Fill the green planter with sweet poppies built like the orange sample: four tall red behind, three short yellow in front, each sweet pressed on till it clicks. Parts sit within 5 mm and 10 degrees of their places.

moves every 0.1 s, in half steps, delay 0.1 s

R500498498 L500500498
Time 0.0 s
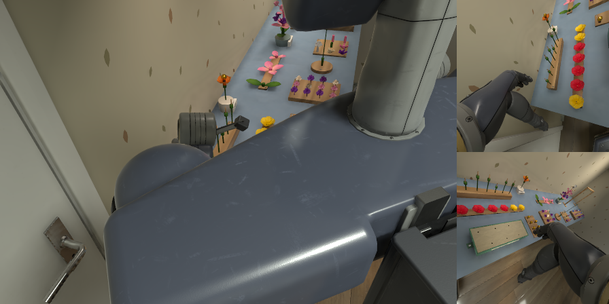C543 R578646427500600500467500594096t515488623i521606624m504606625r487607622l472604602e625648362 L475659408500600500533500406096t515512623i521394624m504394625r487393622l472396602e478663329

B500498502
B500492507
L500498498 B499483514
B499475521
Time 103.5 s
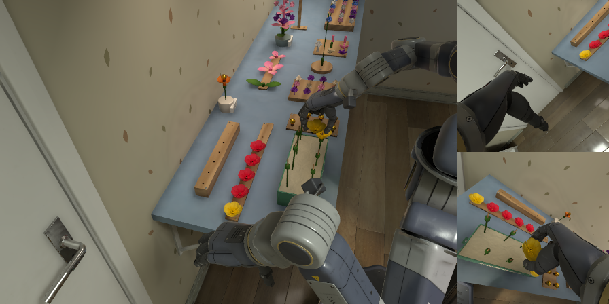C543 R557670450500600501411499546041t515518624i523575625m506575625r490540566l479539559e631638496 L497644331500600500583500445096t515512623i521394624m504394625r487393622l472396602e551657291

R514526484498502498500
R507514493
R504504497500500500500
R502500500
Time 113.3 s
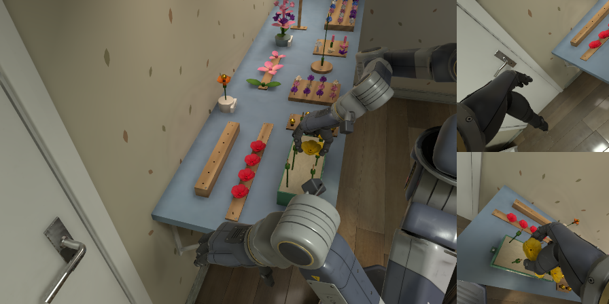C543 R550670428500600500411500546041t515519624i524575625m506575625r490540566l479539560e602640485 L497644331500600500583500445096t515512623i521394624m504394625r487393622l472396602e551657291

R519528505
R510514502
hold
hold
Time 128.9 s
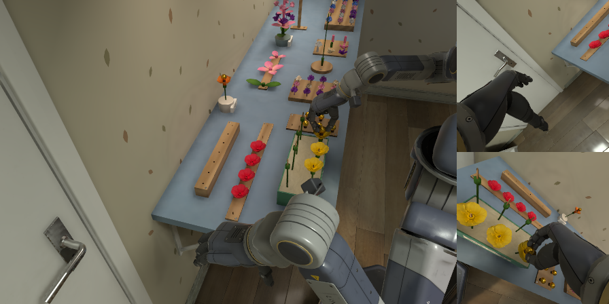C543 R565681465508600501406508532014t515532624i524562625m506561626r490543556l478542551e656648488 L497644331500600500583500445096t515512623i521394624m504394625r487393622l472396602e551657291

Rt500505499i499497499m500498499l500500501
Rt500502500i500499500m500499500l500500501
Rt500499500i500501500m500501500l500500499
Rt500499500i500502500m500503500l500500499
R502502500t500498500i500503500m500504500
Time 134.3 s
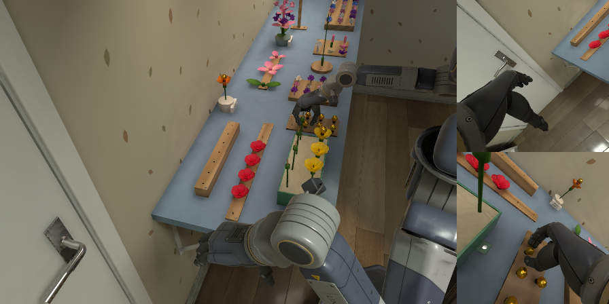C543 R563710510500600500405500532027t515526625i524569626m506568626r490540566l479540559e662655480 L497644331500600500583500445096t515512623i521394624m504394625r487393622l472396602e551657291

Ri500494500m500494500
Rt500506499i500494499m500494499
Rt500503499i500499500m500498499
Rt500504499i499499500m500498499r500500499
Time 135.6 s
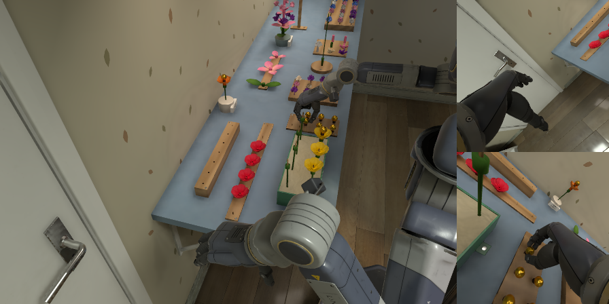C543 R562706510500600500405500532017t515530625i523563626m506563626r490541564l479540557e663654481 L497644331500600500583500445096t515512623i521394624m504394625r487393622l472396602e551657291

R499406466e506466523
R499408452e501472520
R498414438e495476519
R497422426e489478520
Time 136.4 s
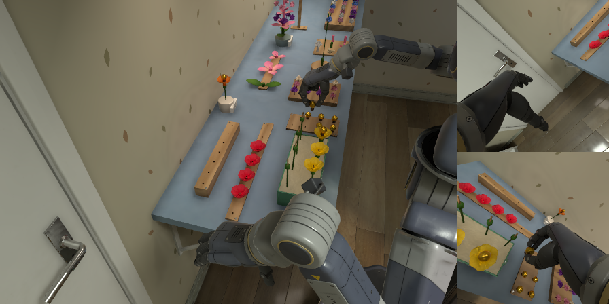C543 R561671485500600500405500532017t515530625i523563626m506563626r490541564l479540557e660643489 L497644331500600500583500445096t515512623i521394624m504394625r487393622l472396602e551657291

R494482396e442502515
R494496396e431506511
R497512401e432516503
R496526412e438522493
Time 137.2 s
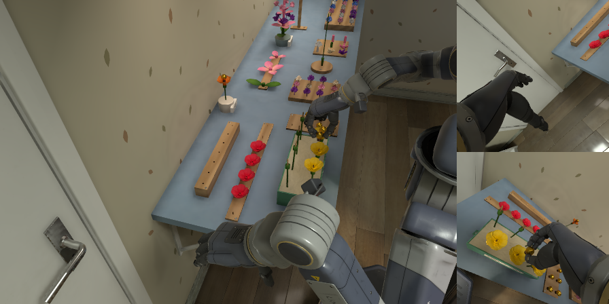C543 R559672447500600500405500533017t515531625i523563626m506563626r490541564l479540557e638648491 L497644331500600500583500445096t515512623i521394624m504394625r487393622l472396602e551657291

hold
hold
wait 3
R504500501
hold
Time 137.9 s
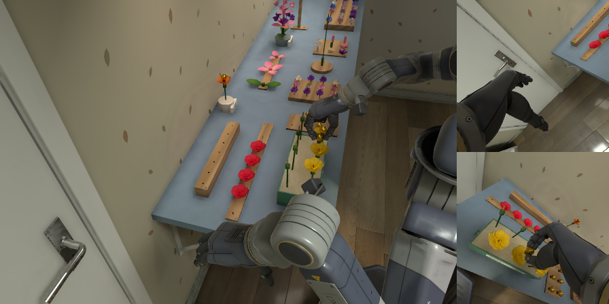C543 R559673447500600500405500532017t515531625i523563626m506563626r490541564l479540557e637648490 L497644331500600500583500445096t515512623i521394624m504394625r487393622l472396602e551657291

hold
hold
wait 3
R503516495496500503500
R507532491494500503500
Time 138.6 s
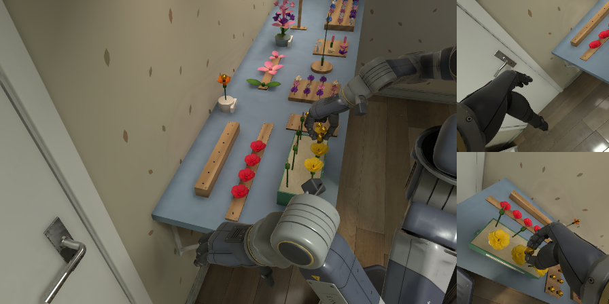C543 R559673447500600500405500532017t515531625i523563626m506563626r490541564l479540557e638648490 L497644331500600500583500445096t515512623i521394624m504394625r487393622l472396602e551657291

R507526495496500503500
R504512499
R502508500
R500508500
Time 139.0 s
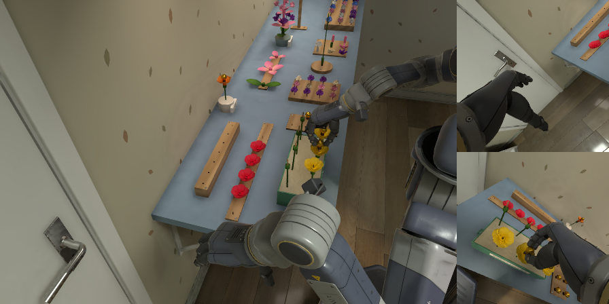C543 R560678446498600497405499532017t515531625i523563626m506563626r490541564l479540557e643651488 L497644331500600500583500445096t515512623i521394624m504394625r487393622l472396602e551657291

hold
hold
R504500499
hold
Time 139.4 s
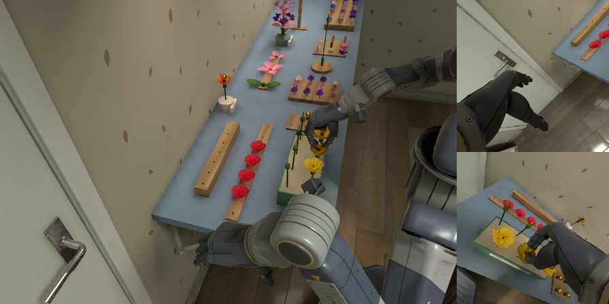C543 R559679446498600497405499532017t515531625i523563626m506563626r490541564l479540557e643651488 L497644331500600500583500445096t515512623i521394624m504394625r487393622l472396602e551657291

Rt499506498i500497499m500497499
R502502502t500515496i499494498m500494498r500500499
R500504502t501523491i499489496m499489495r500500497l500501498
R500502502t503528489i498487495m499486494
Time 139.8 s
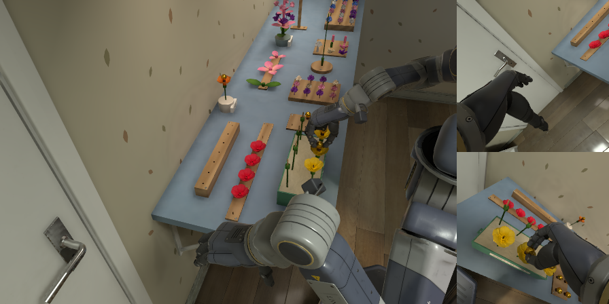C543 R560680446498600497405499532016t514531625i524562626m506563626r490541564l479540557e644651488 L497644331500600500583500445096t515512623i521394624m504394625r487393622l472396602e551657291

R501500504r500500497l501501498
R501502504m500486494r500500497l501501498
R500506502l500501498
R502510500i498487496r500501497l500500498
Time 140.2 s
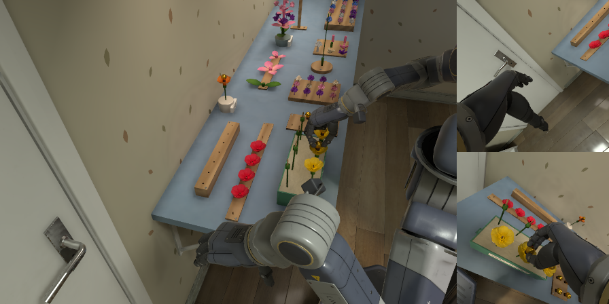C543 R559680447498600497405499532013t514533624i524562625m506562626r490541560l479541555e644651488 L497644331500600500583500445096t515512623i521394624m504394625r487393622l472396602e551657291

R502512500l500500498
R502514500
Ri497487495r499501498l500501498
R504504501
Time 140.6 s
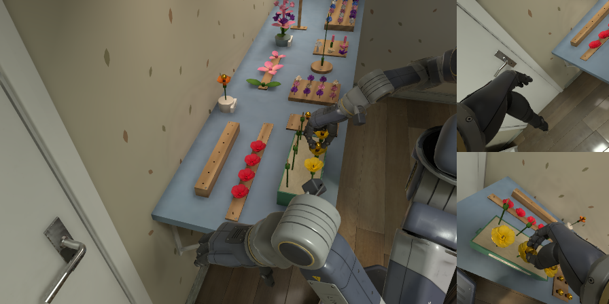C543 R559682446498600497405499532012t515534624i524561625m507562625r490542557l478541552e645652487 L497644330500600500583500445096t515512623i521394624m504394625r487393622l472396602e551657291

R504498501
R502496502
hold
hold
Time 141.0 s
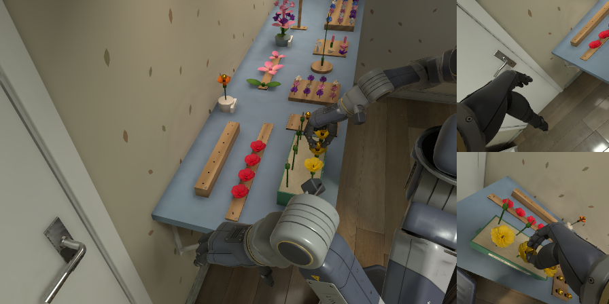C543 R559681447498600497405499532013t514533624i524561625m507562625r490542556l478542551e644652487 L497644331500600500583500445096t515512623i521394624m504394625r487393622l472396602e551657291

hold
hold
R502498500501500494500t504523491i498489496m499488495r500501500
R502498500504500489500t503518494i498491497m499491496
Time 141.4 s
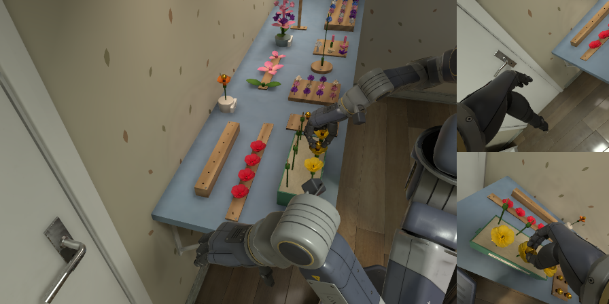C543 R559681447498600497405499532013t514533624i524561625m507562626r490542556l478542551e644652488 L497644331500600500583500445096t515512623i521394624m504394625r487393622l472396602e551657291

R502498502506500487500t502514496i499493498m499492497
R502498502506500487500t501511497i499494498m500494498
R502500500t500509497i499495498m500495498
R502502500502500498500t500509498i499496499m500496499
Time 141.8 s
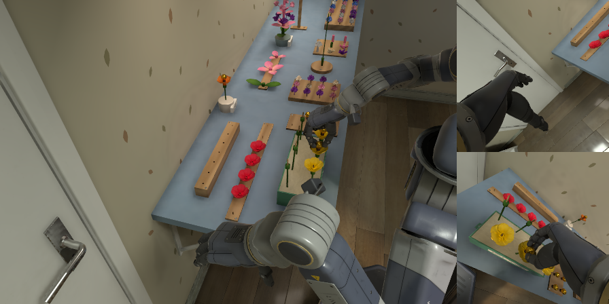C543 R559681447508600501406507532014t516532625i524562625m506561625r490543556l478542551e637650489 L497644331500600500583500445096t515512623i521394624m504394625r487393622l472396602e551657291

Rt500508498i499497499m500497499
R502502500t500506498i500498499m500498499l500500501
Rt500502500i500499500m500499500l500500501
Rt500499500i500501500m500501500l500500499
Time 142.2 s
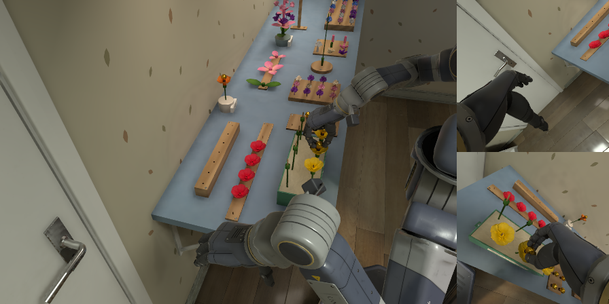C543 R559681447509600502406508532015t516532625i524562625m506562626r490543556l478542551e636650489 L497644331500600500583500445096t515512623i521394624m504394625r487393622l472396602e551657291

Rt500498500i500502500m500502500l500500499
Rt500498500i500503500m500503500
hold
Rt500498500i500501500l501500501
Rt500499499i500499500r500500503l501499503
Rr500498506l501498506
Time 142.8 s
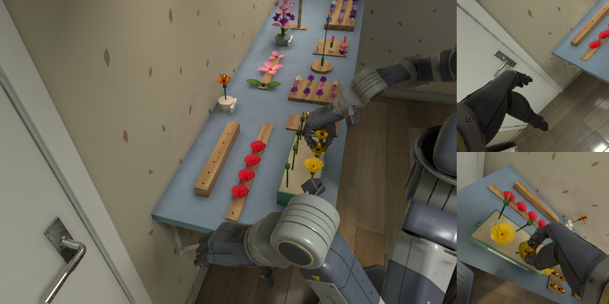C543 R559681447509600502406508532021t516529625i524565625m506565626r490543556l478542551e636650489 L497644331500600500583500445096t515512623i521394624m504394625r487393622l472396602e551657291

Rr501496505l500499503
Rt500501500r500498505l501498505
Rt500497500i500504500m500503499r500501503
R502496500r500501503
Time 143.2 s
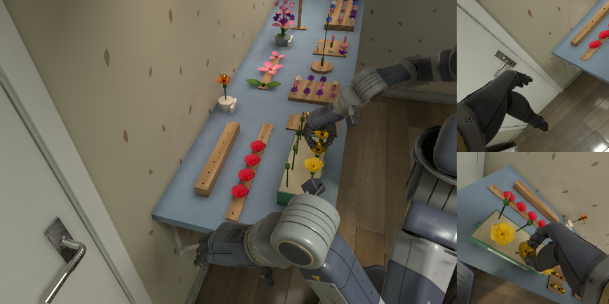C543 R559681447509600502406508532021t516528624i524564625m506565626r490540562l478540555e636650489 L497644331500600500583500445096t515512623i521394624m504394625r487393622l472396602e551657291

R502492500r500500502l500500502e495492507
R504480499
R505468503r500499501
R507468517500500502500
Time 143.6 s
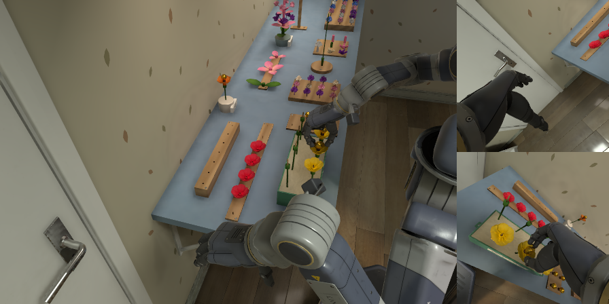C543 R560679447509600502406508532027t515525624i524568625m506568625r490541565l479539559e635649490 L497644331500600500583500445096t515512623i521394624m504394625r487393622l472396602e551657291

R512472537
R518480564498500502500
R526490587498500502500e593484500
R528500601499500504500e602486490
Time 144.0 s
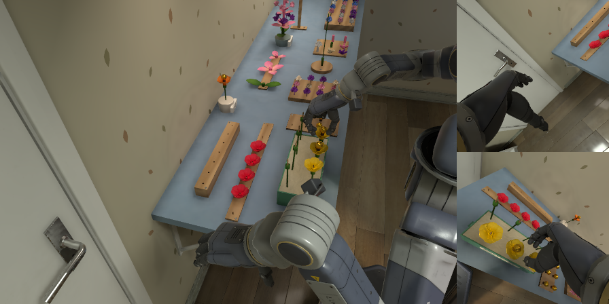C543 R561673455508600502406507532027t515525624i524568625m506568625r490540566l478539559e642646491 L497644331500600500583500445096t515512623i521394624m504394625r487393622l472396602e551657291

R528508601e594492481
R528516599501500504500e581496475
R527526597501500504500e570498471
R527538595501500504500e556504469
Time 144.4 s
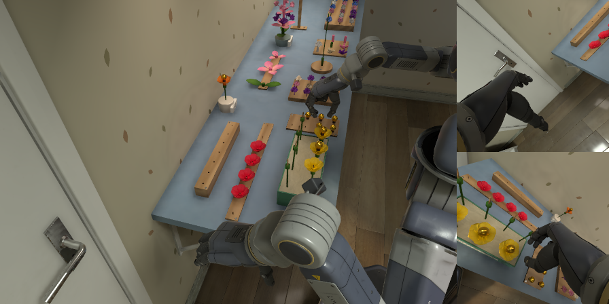C543 R567675477505600501405505532027t515525624i524568625m506568625r490540566l478539559e662644488 L497644331500600500583500445096t515512623i521394624m504394625r487393622l472396602e551657291

R524546589501500504500e542508471
R523560579499500504500e530514473
R519570570e518518475
R516578550501500504500e510524474
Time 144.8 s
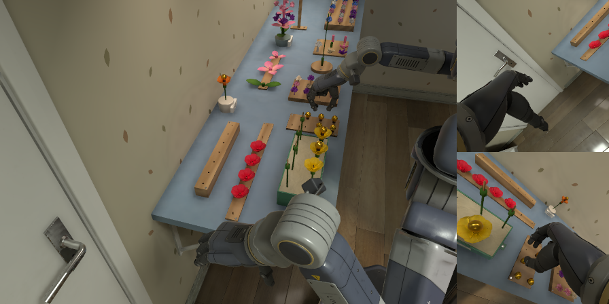C543 R572686497502600500405502532027t515525624i524568625m506568625r490540566l478539559e673646482 L497644331500600500583500445096t515512623i521394624m504394625r487393622l472396602e551657291

R511578533
R507562517
R503542506500500502500
R502520500
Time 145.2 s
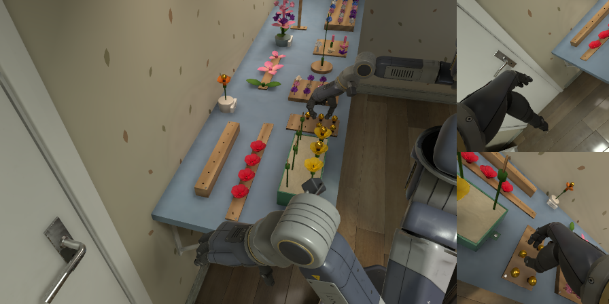C543 R574702506501600500405501532027t515525624i524568625m506568625r490540566l478539559e674651477 L497644331500600500583500445096t515512623i521394624m504394625r487393622l472396602e551657291

hold
hold
hold
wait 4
R502512500
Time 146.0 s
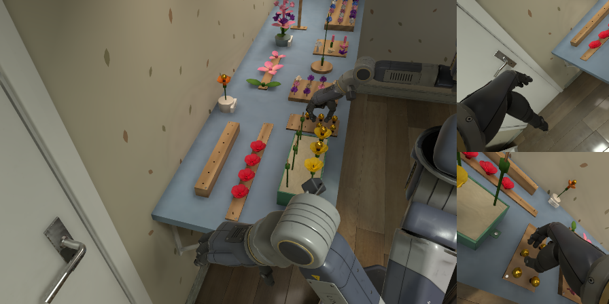C543 R574704506500600500405500532027t515525624i524568625m506568625r490540566l478539559e674652476 L497644331500600500583500445096t515512623i521394624m504394625r487393622l472396602e551657291

R502526500
R502528500
R502522498
R502512500
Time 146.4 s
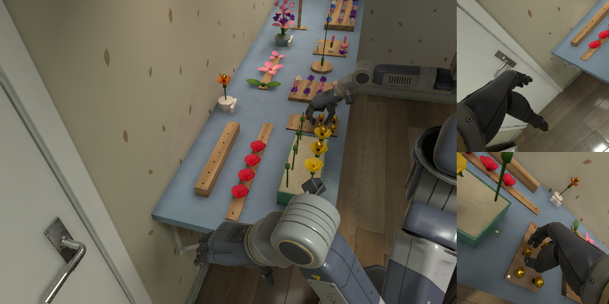C543 R574709506500600500405500532027t515525624i524568625m506568625r490540566l478539559e673654475 L497644331500600500583500445096t515512623i521394624m504394625r487393622l472396602e551657291

hold
hold
R502498498t500503500i499497500m500497500
Rt500504500i499496500m500496500
Ri500496500m500496500
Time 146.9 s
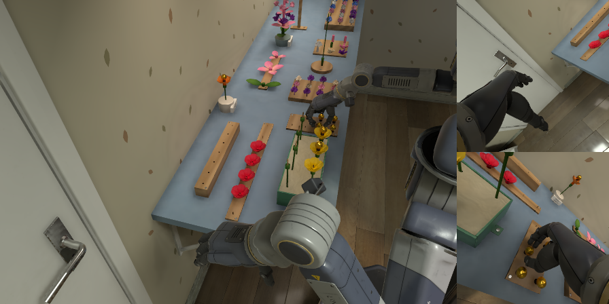C543 R574710506500600500405500532026t515526624i524568625m506567625r490540566l478539559e673654474 L497644331500600500583500445096t515512623i521394624m504394625r487393622l472396602e551657291

Rt500504500i500496500m500496500
Ri500496500m500496500
Rt500503500i500496500m500496500
Rt500498500i500501500m500498500
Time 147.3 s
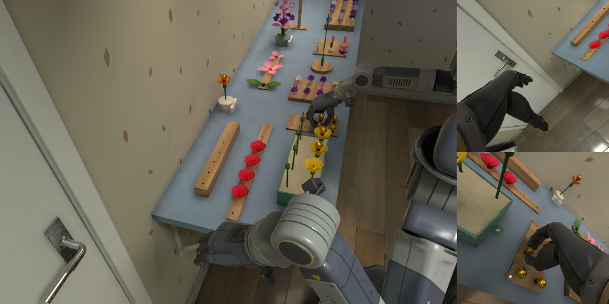C543 R574710506500600500405500532018t515530624i524563625m506562625r490540566l478539559e673654474 L497644331500600500583500445096t515512623i521394624m504394625r487393622l472396602e551657291

Rt500502500i500500499m500501500
R502500500m500501500r500500499l500500499
Rt500504499i500498500m500499500r500501498
Rl501500498
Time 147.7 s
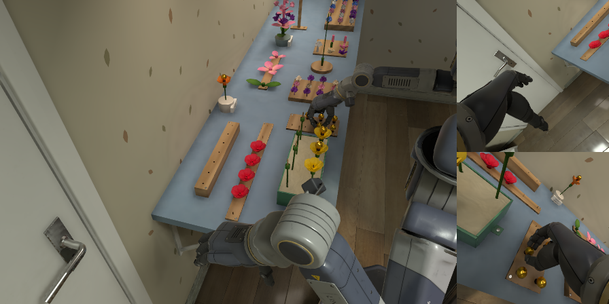C543 R574710506500600500405500532018t515529625i524563625m506562625r490540566l478539559e673654474 L497644331500600500583500445096t515512623i521394624m504394625r487393622l472396602e551657291

hold
Rm500499499
R502496500
R502482500t500502500
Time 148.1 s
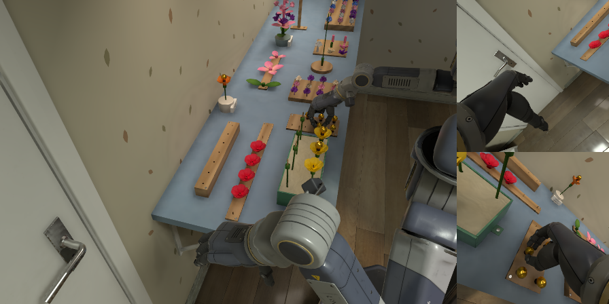C543 R574710506500600500405500532017t515530624i524562626m506562626r490541564l479539557e673654474 L497644331500600500583500445096t515512623i521394624m504394625r487393622l472396602e551657291

R499460496
R498436484e506478515
R493418469e505474519
R487412453e497478521
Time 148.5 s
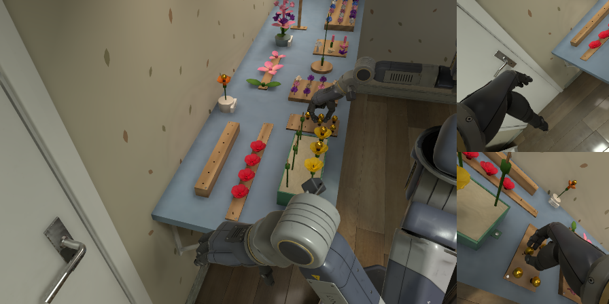C543 R574702504500600500405500532017t515530625i524562626m506562625r490541564l479539557e674652476 L497644331500600500583500445096t515512623i521394624m504394625r487393622l472396602e551657291

R482414438e490482524
R481420428e480486525
R478428422e470488529
R475436417e457490533
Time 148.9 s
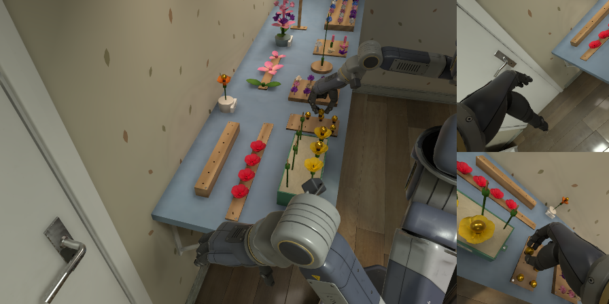C543 R570683492500600500405500532017t515530625i524562626m506562625r490541564l479539557e672648481 L497644331500600500583500445096t515512623i521394624m504394625r487393622l472396602e551657291

R474442413e443490535
R474448409e429490537
R473456405e415490538
R472466401e400492532
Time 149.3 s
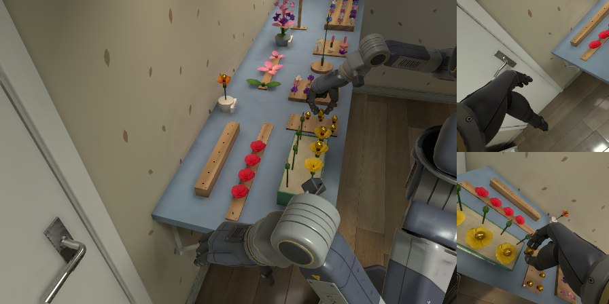C543 R564670473500600500405500532017t515530625i524562626m506562625r490541564l479539557e660645488 L497644331500600500583500445096t515512623i521394624m504394625r487393622l472396602e551657291

R472476399e384494522
R472490397e378498509
R470504397e375502493
R473522405e391510478
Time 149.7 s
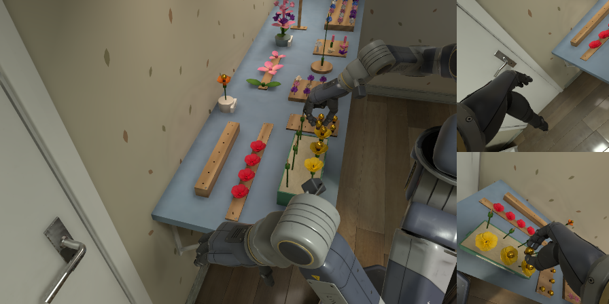C543 R558665451500600500405500532017t515530625i524562626m506562625r490541564l479539557e635644493 L497644331500600500583500445096t515512623i521394624m504394625r487393622l472396602e551657291

R477534417e414516471
R485534442
R492526465
R500514484
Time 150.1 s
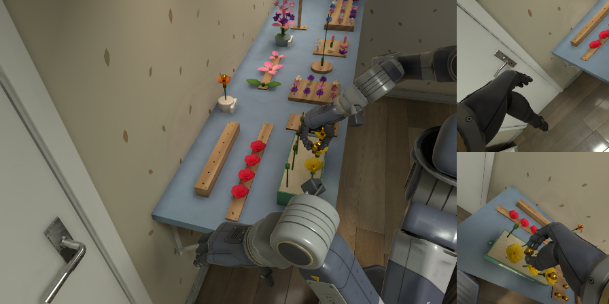C543 R552671433500600500405500532017t515530625i524562626m506562625r490541564l479539557e616647488 L497644330500600500583500445096t515512623i521394624m504394625r487393622l472396602e551657291

hold
hold
hold
hold
hold
